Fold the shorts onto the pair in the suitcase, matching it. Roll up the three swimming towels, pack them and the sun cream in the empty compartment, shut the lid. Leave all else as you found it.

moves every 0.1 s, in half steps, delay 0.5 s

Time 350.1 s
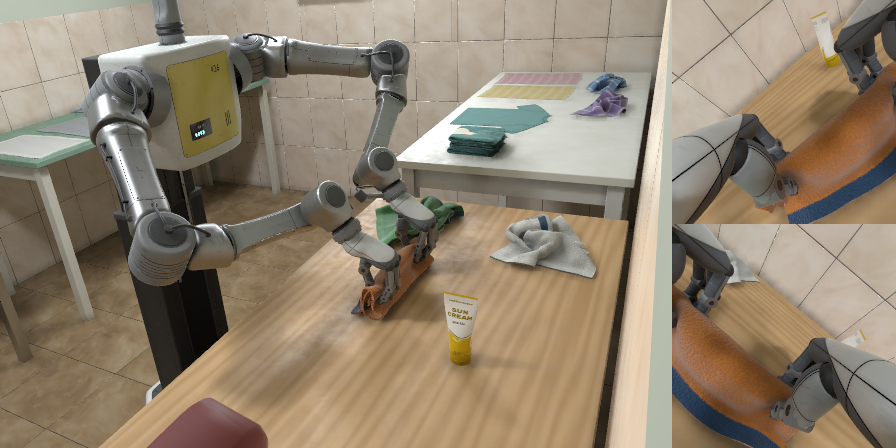C524 R512661509500600500591500458011t515528634i526554636m507556638r489553632e415606470 L535661548499600500420500560010t515472635i526446636m508445637r489447632e530564638

R498494501t507549478 L499494502t507449476
Rt507549478 L499494502t507449476
R499494502t507549478 L499494502t507449476
Rt507549478 L499494502t507449476
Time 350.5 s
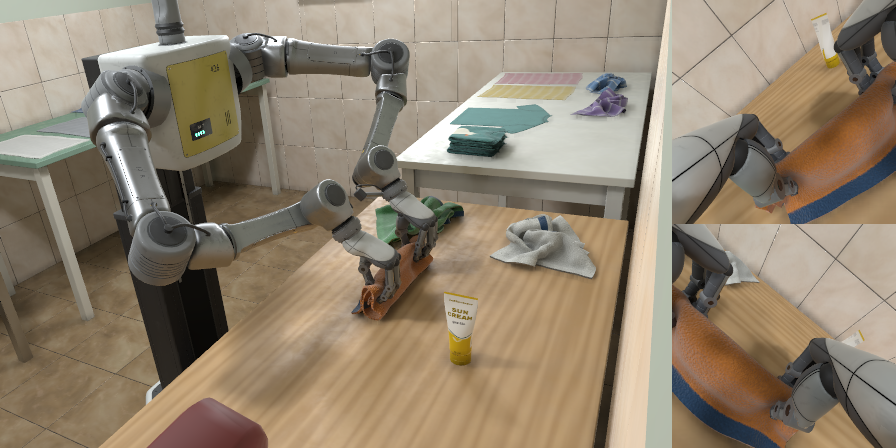C524 R512661509500600500591500458011t515528634i526554636m507556638r489553632e415605470 L535661548500600500420500560010t515472635i526446636m508445637r489447632e530563639

R498496501t507549478 Lt507449476
Rt507549478 Lt507449476
Rt507549478 Lt507449476
Rt507549478 Lt507449476
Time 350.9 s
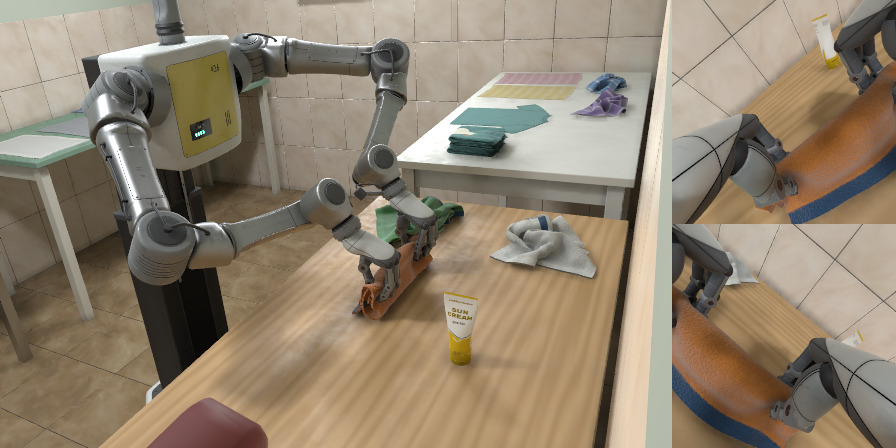C524 R512660509500600500591500458011t515528635i526554636m507556638r489553632e415605470 L535660548500600500420500560010t515472635i526446636m508445637r489447632e530563639

Rt507549478 Lt507449476
R498490501499500498500t507549478 L498488501499500498500t507449476e500490494
R496478499499500496500t507549478 L498478499499500496500t507449476
R492466494496500495500t507549478 L494468495496500495500t507449476
R491460490496498495500t507549478 L492460494496500495500t507449477
R487464485495498491500t507549478 L486464487494500493500t507449477
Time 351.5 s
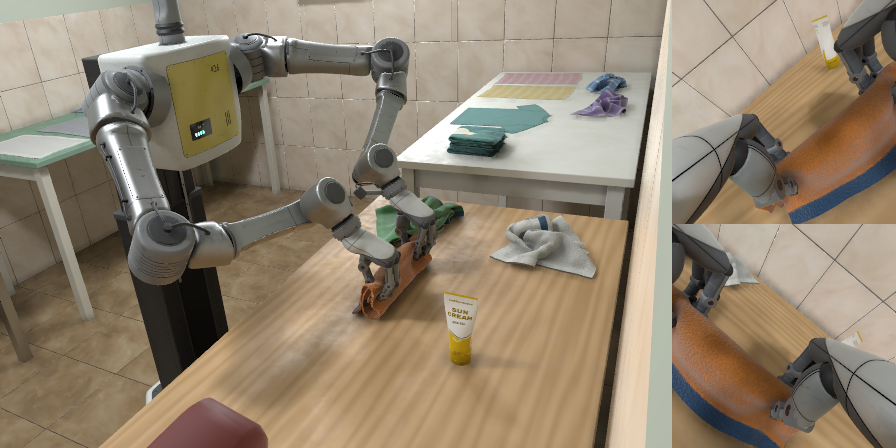C524 R512660509500600500591500458011t515528635i526554636m507556638r489553632e415605470 L535660548500600500420500560010t515472635i526446636m508445637r489447632e530563639

R481476478495498489500t507549478e471490479 L481474478493500490500t507449477
R473486466494498487500t507549478e458490477 L474484468492500488500t507449477e496512472
R467488458494500487500t507549478e447492476 L469488459490500488500t507449477e491516463
R462490451494500487500t507549478e437490477 L463490453490500488500t507449477e491522455
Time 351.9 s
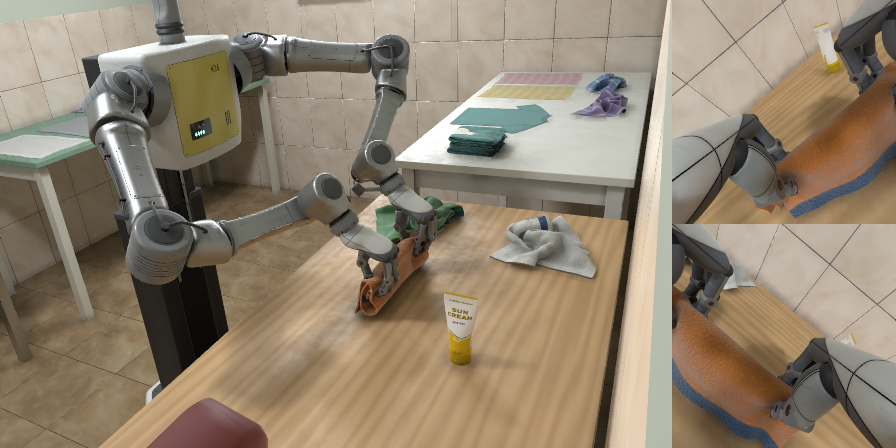C524 R512656509502600499591498458011t515528634i526555636m507556638r489553632e414604469 L535656547502600499420502560010t515472635i526446636m508445637r489447632e530560639

R459492447494498485500t507549478e431488477 L459492447490500488500t507449476e487526448
R458494442494498485500t507548478 L456492444490500488500t507449476e483528442
R455496438494498487500t507548478 L454494443490500488500t507449476e480528439
R455496438494498487500t507548478 L455494440492500488500t507449476e477526436
